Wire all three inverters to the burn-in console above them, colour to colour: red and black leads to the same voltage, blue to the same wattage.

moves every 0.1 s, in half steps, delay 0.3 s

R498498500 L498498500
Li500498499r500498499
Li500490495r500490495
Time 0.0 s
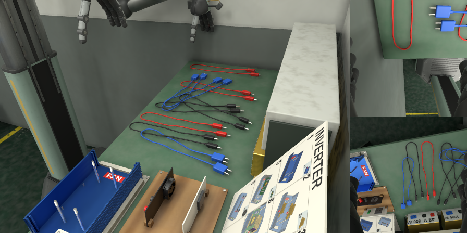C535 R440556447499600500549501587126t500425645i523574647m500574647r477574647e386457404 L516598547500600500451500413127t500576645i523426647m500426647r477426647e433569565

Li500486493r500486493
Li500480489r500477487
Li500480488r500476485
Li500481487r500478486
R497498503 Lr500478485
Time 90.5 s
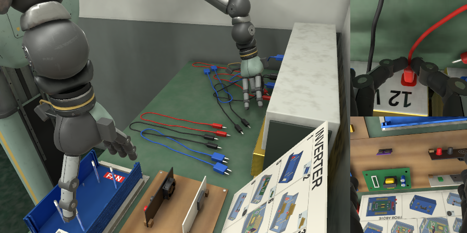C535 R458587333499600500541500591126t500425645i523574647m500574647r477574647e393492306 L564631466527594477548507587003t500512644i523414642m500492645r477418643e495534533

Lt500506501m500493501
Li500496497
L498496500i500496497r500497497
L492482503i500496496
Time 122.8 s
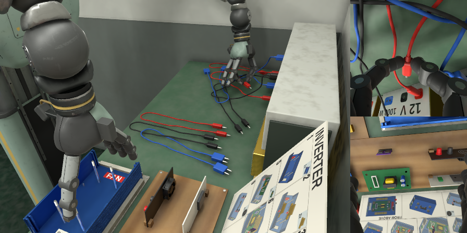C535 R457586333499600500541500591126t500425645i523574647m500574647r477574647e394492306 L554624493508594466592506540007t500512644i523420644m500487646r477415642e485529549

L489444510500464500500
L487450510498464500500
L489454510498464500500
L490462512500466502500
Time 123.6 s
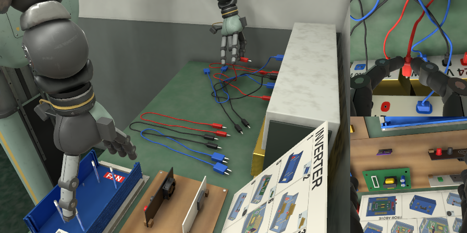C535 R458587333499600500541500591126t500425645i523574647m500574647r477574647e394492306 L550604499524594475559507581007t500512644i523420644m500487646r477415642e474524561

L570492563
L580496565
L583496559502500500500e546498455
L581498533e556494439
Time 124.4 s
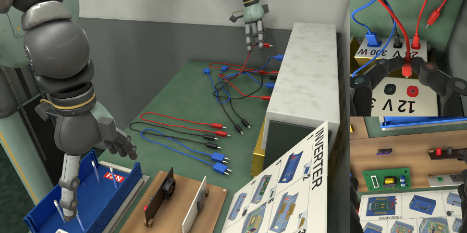C535 R458587333499600500541501591126t500425645i523574647m500574647r477574647e394492306 L579601517527594478548507587007t500512644i523420644m500487646r477414642e487523547

hold
hold
hold
L498498498
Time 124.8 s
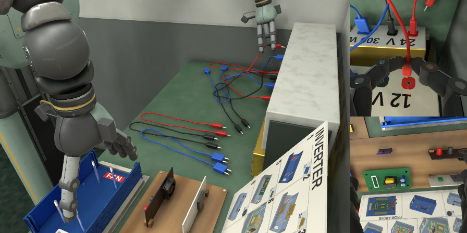C535 R458587333499600500541500591126t500425645i523574647m500574647r477574647e394492306 L585601515527594478548506587007t500512644i523420644m500487646r477414642e492523540

hold
hold
L503498495497494496500
L513500490497488494500
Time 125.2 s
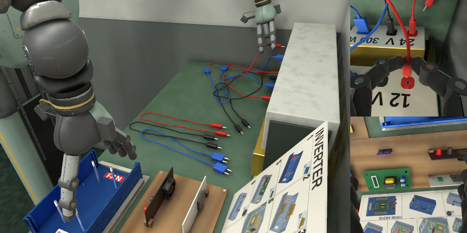C535 R458587333499600500541501591126t500425645i523574647m500574647r477574647e394492306 L585601515527594478548506587007t500512644i523420644m500487646r477414642e492523540

L513500490
L511500490500496498500
L509498495
L505498495
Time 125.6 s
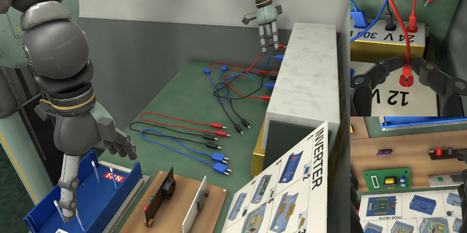C535 R457587333499600500541501591126t500425645i523574647m500574647r477574647e394492306 L588601514530593479544506590007t500512644i523420644m500487646r477414642e492524540

L503496495
L505496495
L505498495
hold
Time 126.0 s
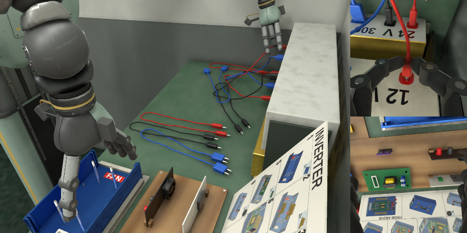C535 R457587333499600500541500591126t500425645i523574647m500574647r477574647e394492306 L589601513531593479543506590007t500511644i523420644m500487646r477414642e494524538

hold
L492498501
L482496505
L477498507
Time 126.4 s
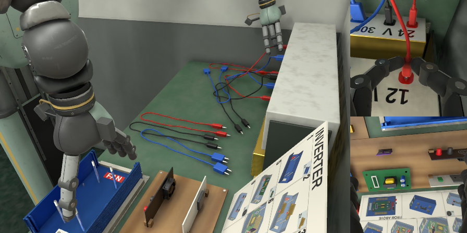C535 R457587333499600500541500591126t500425645i523574647m500574647r477574647e394492306 L589601513531593479543506590007t500511644i523420644m500487646r477414642e494524537

L479496507
L486496504
L492496501
hold
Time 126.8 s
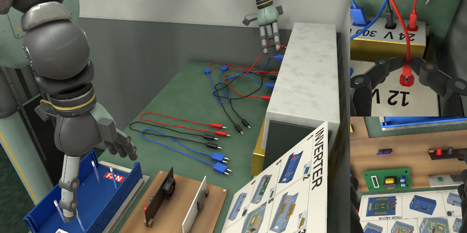C535 R458587333499600500541501591126t500425645i523574647m500574647r477574647e394492306 L586602514531593479543506590007t500511644i523420644m500487646r477414642e491524542

hold
L504498497
L507498495
L509498493
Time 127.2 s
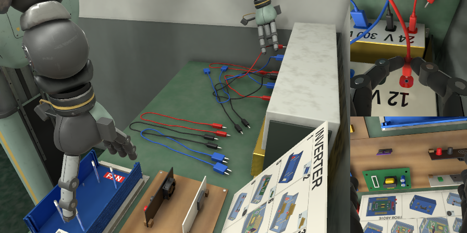C535 R458587333499600500541500591126t500425645i523574647m500574647r477574647e394492306 L586601514531593479543506590007t500511644i523420644m500487646r477414642e491524542

L509496493
L507496495
L506498497
L505498495
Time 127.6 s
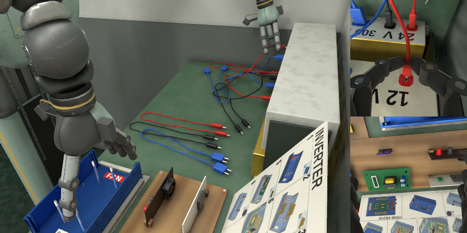C535 R458587333499600500541501591126t500425645i523574647m500574647r477574647e394492306 L588602513531593479543506590007t500511644i523420644m500487646r477414642e493524539

L505498495
hold
hold
L494498501
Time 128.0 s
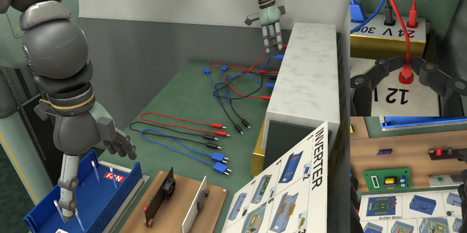C535 R457586333499600500541500591126t500425645i523574647m500574647r477574647e394492306 L589601513531593479543507590007t500511644i523420644m500487646r477414642e494524537

L484498504
L477498509
L477496507
L484496504
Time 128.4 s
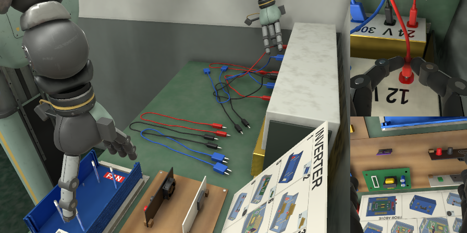C535 R458587333499600500541500591126t500425645i523574647m500574647r477574647e394492306 L589602513531593479543506590007t500511644i523420644m500487646r477414642e493524539

hold
hold
hold
L504496497
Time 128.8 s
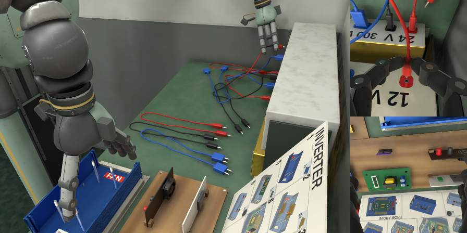C535 R457586333499600500541501591126t500425645i523574647m500574647r477574647e394492306 L586602514531593479543506590007t500511644i523420644m500487646r477414642e491525542

L507496495
L509496493
L509498493
L507498493
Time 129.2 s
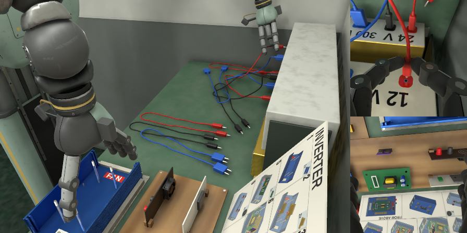C535 R458587333499600500541501591126t500425645i523574647m500574647r477574647e394492306 L587602514531593479543506590007t500511644i523420644m500487646r477413642e492525541

L505496495
L505496495
L505498495
L505498495
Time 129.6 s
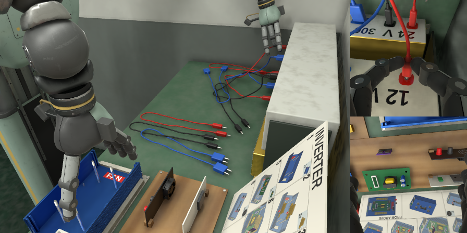C535 R458587333499600500541501591126t500425645i523574647m500574647r477574647e394492306 L589602513531593479543506590007t500511644i523420644m500487646r477413642e494524538

hold
hold
hold
L492498501
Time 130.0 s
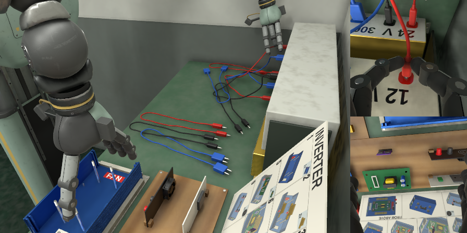C535 R457587333499600500541500591126t500425645i523574647m500574647r477574647e394492306 L590602513531593479543506590007t500511644i523420644m500487646r477413642e494524537

L484498504
L479498507
L479496507
L483496507
hold
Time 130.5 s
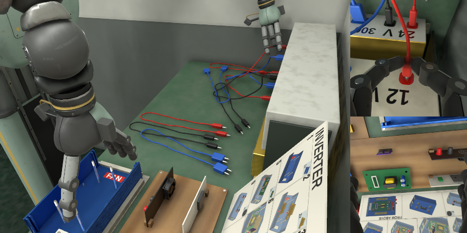C535 R458587333499600500541500591126t500425645i523574647m500574647r477574647e394492306 L588602513531593479543506590007t500511644i523420644m500487646r477413642e492525540

hold
hold
L503498495
L507498495
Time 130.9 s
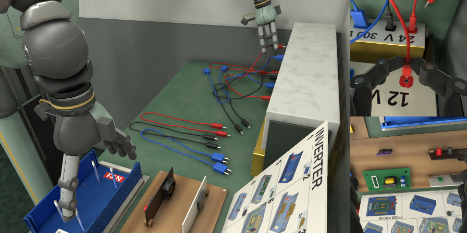C535 R457587333499600500541501591126t500425645i523574647m500574647r477574647e394492306 L586601514531593479543506590007t500511644i523420644m500487646r477413642e491525542

L509498495
L509496495
L507496493
L505496493
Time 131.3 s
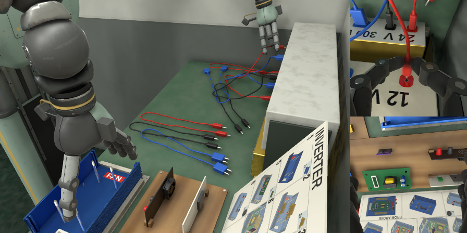C535 R458587333499600500541501591126t500425645i523574647m500574647r477574647e394492306 L587602514531593479543506590007t500511644i523420644m500487646r477413642e492525540

L507496493
L509496493
hold
hold
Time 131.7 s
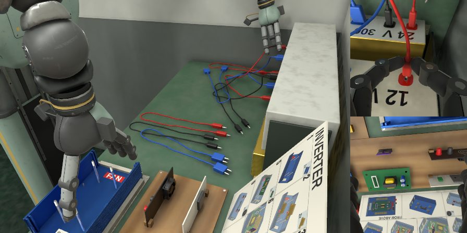C535 R457586333499600500541501591126t500425645i523574647m500574647r477574647e394492306 L589602514530593479543506590007t500511644i523420644m500487646r477413642e494525537

L497498496
L488496500
L482496505
L479496507
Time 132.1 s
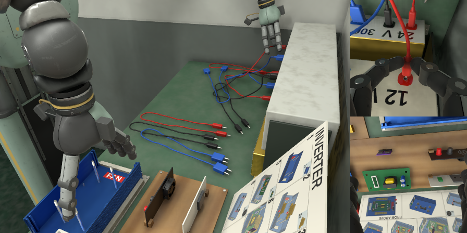C535 R457587333499600500541500591126t500425645i523574647m500574647r477574647e394492306 L589602514530593479543506590007t500511644i523420644m500487646r477413642e494525538

L485496506
hold
hold
hold
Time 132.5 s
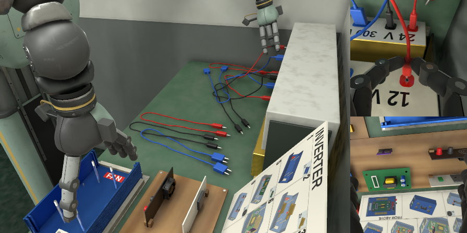C535 R458587333499600500541501591126t500425645i523574647m500574647r477574647e394492306 L586602514531593479543506590007t500511644i523420644m500487646r477413642e491525542

L500498498
L502496498
L505494495
L507496493
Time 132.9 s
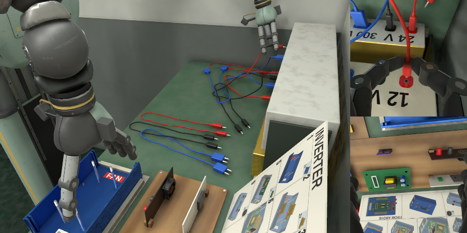C535 R458587333499600500541501591126t500425645i523574647m500574647r477574647e394492306 L586602514531593479543506590007t500511644i523420644m500487646r477413642e491525542

L507496493
L507496495
L506498497
L503498495
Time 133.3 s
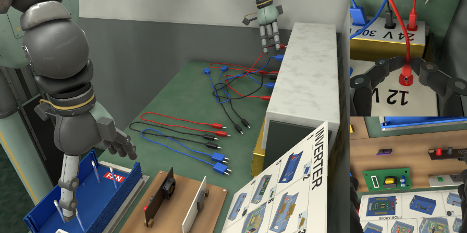C535 R458587333499600500541501591126t500425645i523574647m500574647r477574647e394492306 L588601513531593479543507590007t500511644i523420644m500487646r477413642e493525539

hold
hold
hold
L507498493
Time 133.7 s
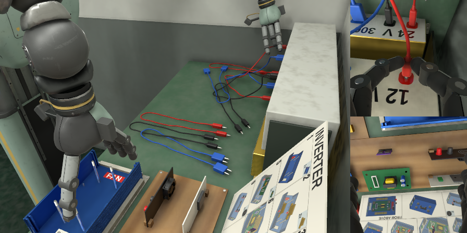C535 R457587333499600500541500591126t500425645i523574647m500574647r477574647e394492306 L589601513531593479543506590007t500511644i523420644m500487646r477413642e494525537

L514500488
L522500483
L523500480
L523496481
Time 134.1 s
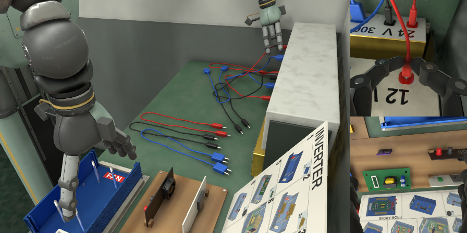C535 R457586333499600500541501591126t500425645i523574647m500574647r477574647e394492306 L590602512531593479543506590007t500511644i523420644m500487646r477413642e495525535

hold
hold
hold
L518500481
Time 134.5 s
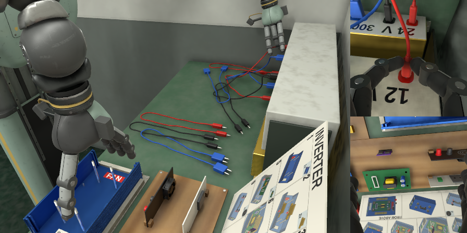C535 R457586333499600500541500591126t500425645i523574647m500574647r477574647e394492306 L591602512530593480542506590007t500511644i523420644m500487646r477413642e497525531

hold
L519502479
hold
hold
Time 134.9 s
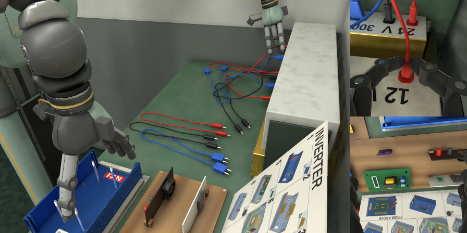C535 R457586333499600500541500591126t500425645i523574647m500574647r477574647e394492306 L591602512530593480542506590007t500511643i523420644m500487646r477413642e497525531

L523502479
L525504476
L524502472
L522500471
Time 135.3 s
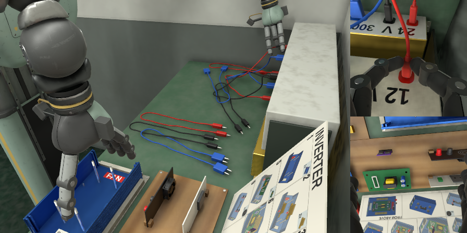C535 R457586333499600500541500591126t500425645i523574647m500574647r477574647e394492306 L591602512530593480542506591007t500511643i523420644m500487646r477413642e498525530

L522496473
L523494475
L521496479
L520498481
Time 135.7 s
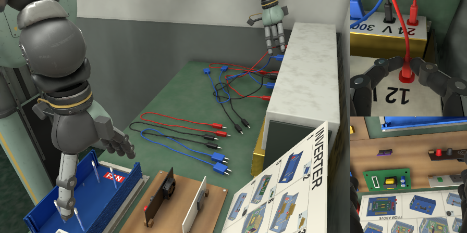C535 R457586334499600500541501591126t500425645i523574647m500574647r477574647e394492306 L592601512530593480542506591007t500511643i523420644m500487646r477413642e498525530

L520502481
L520506481
L519506479
L517506477
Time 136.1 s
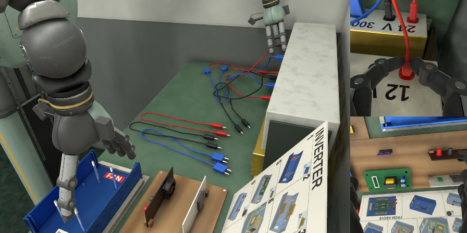C535 R457586333499600500541500591126t500425645i523574647m500574647r477574647e394492306 L592601512530593480542506590007t500510643i523420644m500487646r477413642e498524529

hold
hold
hold
L505504489
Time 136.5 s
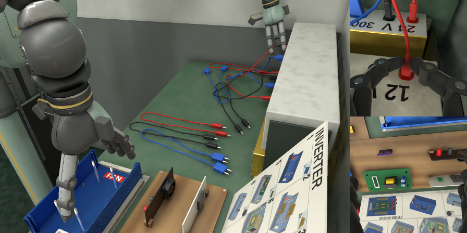C535 R457586333499600500541500591126t500425645i523574647m500574647r477574647e394492306 L592601512530593480542506590007t500510643i523420644m500487646r477413642e498525529

L492502501
L492502503
L494500499
hold
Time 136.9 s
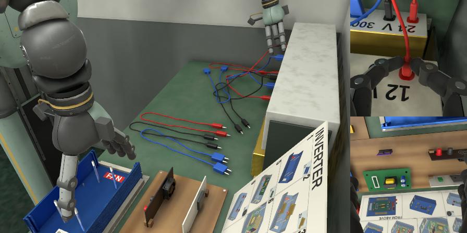C535 R457587333499600500541500591126t500425645i523574647m500574647r477574647e394492306 L592601512531593479543506590007t500511643i523420644m500487646r477413642e496525533

hold
Lt500476486i500501500m500539475
Lt500491496m500515494r500499500
Lt500501500i500499500m500501500
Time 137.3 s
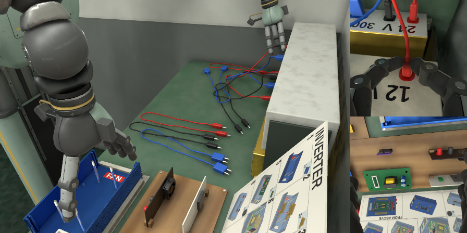C535 R457587333499600500541500591126t500425645i523574647m500574647r477574647e394492306 L592601512531593479543506590007t500511643i523420644m500487646r477413642e496525534

Li500499500m500499500
hold
Lt500500499r500502501
Lt500502500m500499500
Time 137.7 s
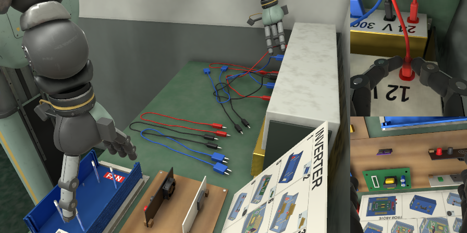C535 R457587333499600500541500591126t500425645i523574647m500574647r477574647e394492306 L591601512531593479543506590011t500513644i523420644m500485647r477413641e495525535

L496498501t500506500i500493496m500496499r500495497
Lt500508501i500488493m500496499r500489492
Li500483489r500489492
L496492499t500504501i500485489m500499500r500491493
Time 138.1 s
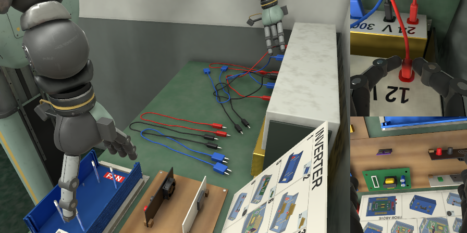C535 R458587333499600500541501591126t500425645i523574647m500574647r477574647e394492306 L591602512531593479543506590015t500515644i523419644m500483647r477413641e495525535

L486474500r500491493
L476456499500502500500i500494495
L464456485500508500500e484476529
L454470462500516500500i500498498r500497497e484482527
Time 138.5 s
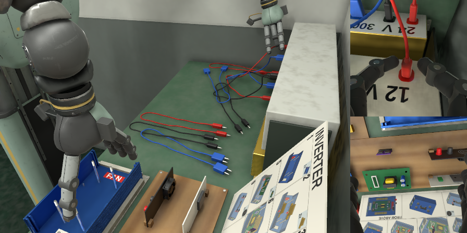C535 R458587333499600500541501591126t500425645i523574647m500574647r477574647e394492306 L590600512531593479543506590023t500521644i523401632m500480646r477402634e494524536

L442484435500526500500i500499499e485498522
L436496418500532502500r500497497
L430502409502536502500
L430502409500536502500
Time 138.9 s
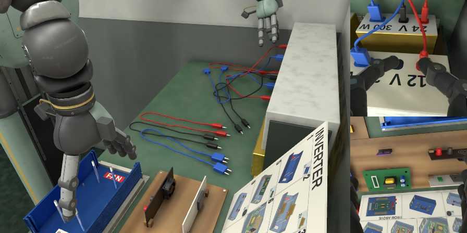C535 R457586333499600500541501591126t500425645i523574647m500574647r477574647e394492306 L581593505529593476553506585024t500521645i523398630m500480646r477400632e490521544

L433498413500534500500
L431498411500534500500
L431500411500534502500r500496496
L433500411500534502500e517498477
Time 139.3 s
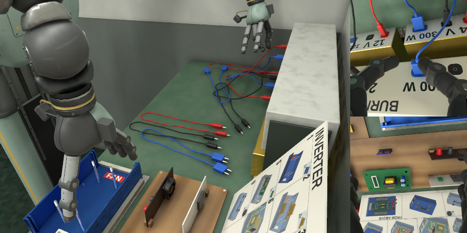C535 R458587333499600500541501591126t500425645i523574647m500574647r477574647e394491306 L567594485521593470573506568024t500521645i523397629m500480646r477400632e489522545

L434500408500536502500e522496471
L435500410500536502500e521496465
L433502415500536502500e523502462
L440510422500534500500
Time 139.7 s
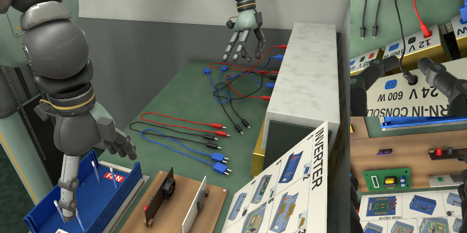C535 R458587333499600500541500591126t500425645i523574647m500574647r477574647e394492306 L552594466512593467588506547024t500521645i523397629m500480646r477400631e491522542

L453540442500524500500
L468570460500512500500
L483594482498504502500
L497604492
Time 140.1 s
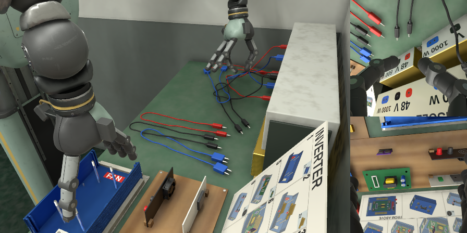C535 R457587333499600500541500591126t500425645i523574647m500574647r477574647e394492306 L540598449503594465597506525024t500521645i523397629m500480646r477400631e495524535

L508596489
L519574475500500498500
L523538466
L521512465
